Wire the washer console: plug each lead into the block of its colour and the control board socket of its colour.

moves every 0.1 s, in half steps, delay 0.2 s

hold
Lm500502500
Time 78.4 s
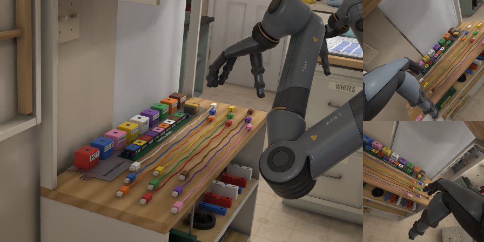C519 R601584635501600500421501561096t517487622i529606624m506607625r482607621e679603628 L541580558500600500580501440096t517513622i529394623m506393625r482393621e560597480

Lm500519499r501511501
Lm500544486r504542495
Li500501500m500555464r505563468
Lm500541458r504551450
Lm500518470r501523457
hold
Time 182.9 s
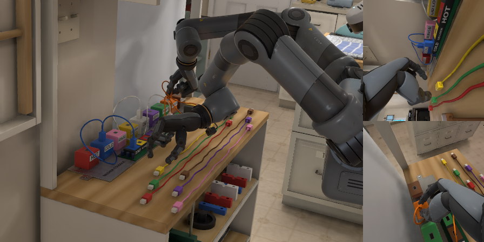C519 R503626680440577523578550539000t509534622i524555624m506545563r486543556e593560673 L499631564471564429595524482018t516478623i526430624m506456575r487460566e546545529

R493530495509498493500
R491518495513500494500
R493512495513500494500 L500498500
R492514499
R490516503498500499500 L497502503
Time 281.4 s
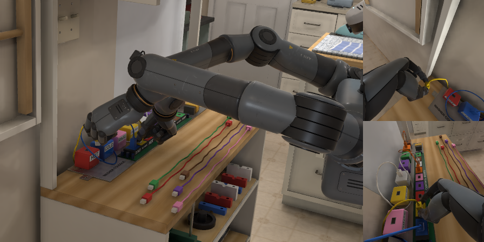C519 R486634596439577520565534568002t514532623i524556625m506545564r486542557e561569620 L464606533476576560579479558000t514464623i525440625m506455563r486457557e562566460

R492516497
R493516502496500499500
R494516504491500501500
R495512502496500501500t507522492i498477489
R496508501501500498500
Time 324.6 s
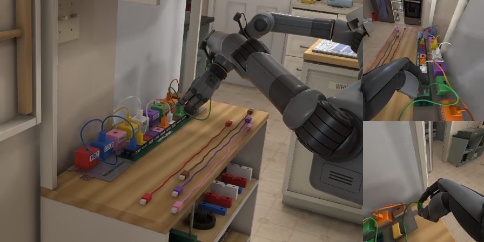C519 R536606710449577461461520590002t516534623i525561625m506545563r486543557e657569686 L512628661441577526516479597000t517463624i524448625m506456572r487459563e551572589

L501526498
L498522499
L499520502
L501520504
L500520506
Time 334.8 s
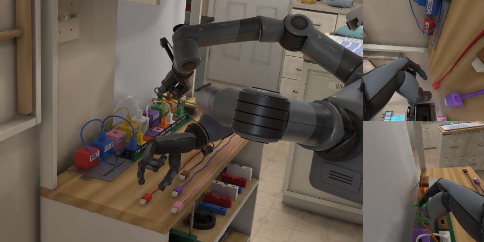C519 R496622662441577523559521578000t517538623i524553624m506544574r487540565e591562652 L495631528473565429596524485018t517478624i526430625m506456575r487459567e543570477

hold
hold
hold
Ri500499500
hold
R501500503
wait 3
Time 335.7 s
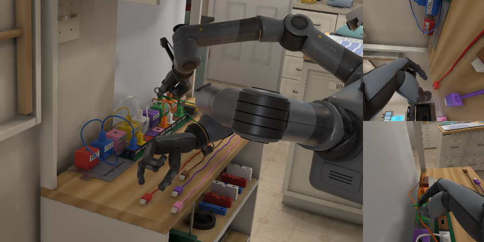C519 R496622662441577523559521578000t517537624i524556625m506544575r487540567e591562652 L495631528473565429596524485018t517478624i526430625m506456575r487459567e543570477

R500502500
R501504498
R501504498
R500504500
R500506500
R500510500
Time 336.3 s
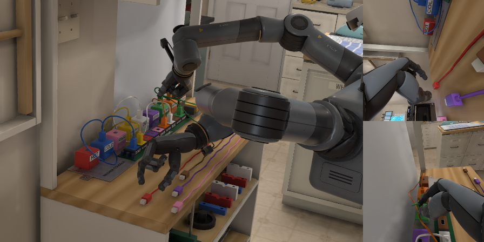C519 R496622662441577523559521578000t517537624i524556625m506544575r487540567e591562652 L495631528473565429596524485018t517478624i526430625m506456575r487459567e543570477

R498516499
R496522501
R495524502i500501499
R498526506
R501526504t499501499
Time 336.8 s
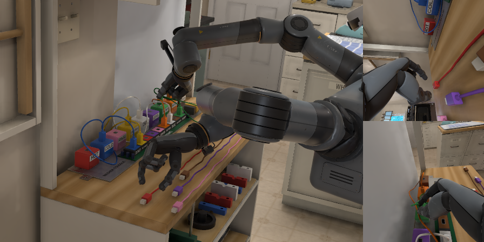C519 R495623662440577524559521578000t517536624i524555625m506544575r487540567e590563652 L495631528473565429596524485018t517478624i526430625m506456575r487459567e543570477

R503524503
R502524501t499505499i500499500r500501500
Rt500508498i500496499m500500498r500501498
R499522497m500500497
R499520497m500500497r500500498
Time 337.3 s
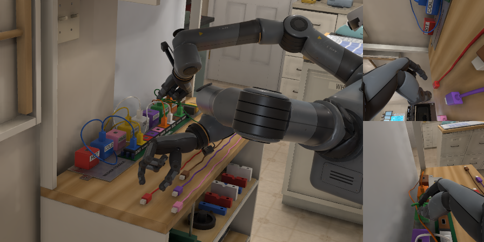C519 R496625662440576524558521578000t518537624i524555624m506544575r487540566e590563652 L495631528473565429596524486018t517478624i526430625m506456575r487459567e543570477

R498510499t500508497i500495498m500500498r500500498
R499498502t500509497i500494498m500500498 L497500501
R499496502t500510497i500493497m500500497r500501498
Rt500510497i499492497r500501498
Rt501511497i499491497m500500497r500500497
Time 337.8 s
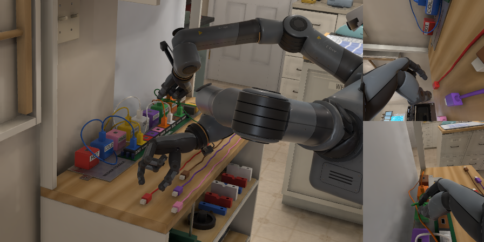C519 R496624662441577523559521578000t517539623i524555624m506544571r487540563e590563652 L495631528473565429596524485018t517478624i526430625m506456575r487459567e543570477

Rt501507498i500495498m500500497r500500497
Rt501506498m500500497
Rt501505499i500496499r500501498
Ri500496499
Rt501501499i500499499m500500501r500500501
Rt500492500i501507500m500500505r500499505
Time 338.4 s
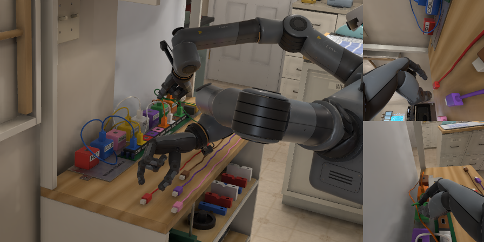C519 R496624662441577523559521578000t517539623i524555624m506544566r487542558e590563652 L495631528473565429596524485018t517478624i526430625m506456575r487459567e543570477

Rt500485500i501513501m500499507r500499505
Rt500485500i501513501m500500507r500500506
Rt500490500m500500505r500499505
Rr500500505
hold
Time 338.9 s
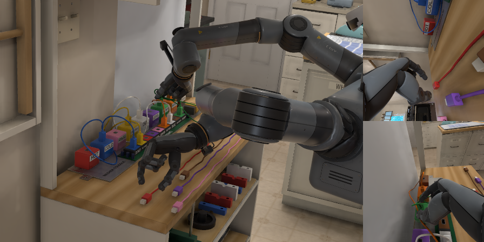C519 R496624662441577523559521578016t517524623i525569625m506543574r487540565e590563652 L495631528473565429596524485018t517478624i526430625m506456575r487459567e543570477

Ri500501500r500500502
hold
R503498499
R503496499
R504492499r500500499
R514482496
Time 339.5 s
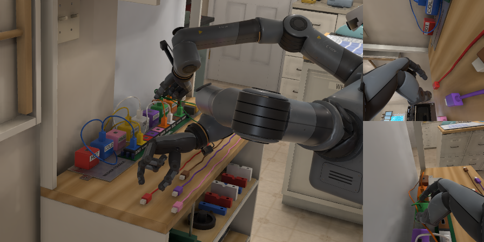C519 R496624662441577523559521578018t517522623i526570625m506543575r487540569e590563652 L495631528473565429596524485018t517478624i526430625m506456575r487459567e543570477

R530472492
R555462488501498498500r500500499
R576456488503496492500e556446522
R579458492507486479500
R574470494515474463500
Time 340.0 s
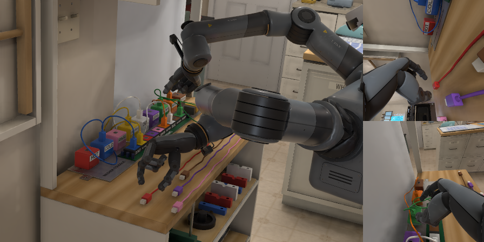C519 R507616660442578523558519579018t517522623i526570625m506543575r487540567e599554656 L495631528473565429596524485018t517478624i526430625m506456575r487459567e543570477

R563482496518466453500
R556490498519466452500
R551494499518466453500
R547498499518466453500
R543504498518466453500
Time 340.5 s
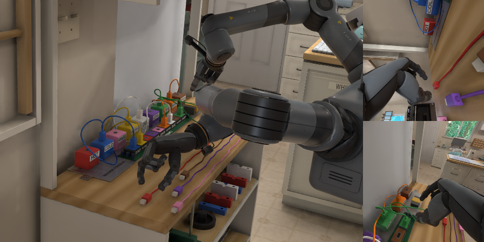C519 R523611659465591523536491593018t517522623i526570625m506543575r487540567e607547657 L495631528473565429596524485018t517478624i526430625m506456575r487459567e543571477

R541506497520466454500
R539510499520466454500
R537514498518466453500
R535518497518466453500
R533520497518466453500
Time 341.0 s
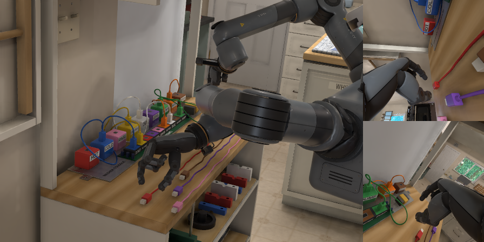C519 R537613659499594535490465593018t517522623i526570625m506543575r487540567e612542656 L495631528473565429596524485018t517478624i526430625m506456575r487459567e543571477

R531524496520466454500
R529528495518466455500
R529534497518466455500
R527538497518466455500
R523542495517466457500e484498480
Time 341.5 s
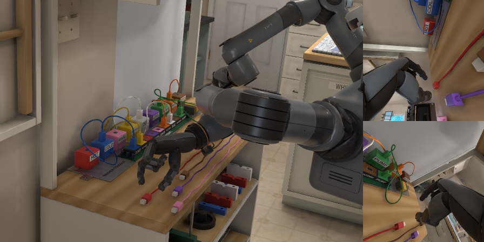C519 R546620658522581554446463576018t517522623i526570625m506543575r487540567e612541654 L495631528473565429596524485018t517478624i526430625m506456575r487459567e543571477

R518546496516468459500e479502480
R513546498512478470500
R509544499508488484500
R503528499503494492500
R500512500
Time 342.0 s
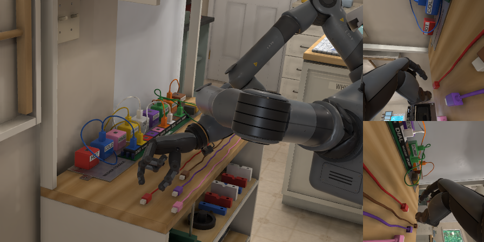C519 R551630658529565570421475556018t517522623i526570625m506543575r487540567e607541651 L495631528473565429596524485018t517478624i526430625m506456575r487459567e543571477

hold
hold
R502498501
R503498503 L499500504 B500500501
R505500504 L497500508500502500500 B500500504
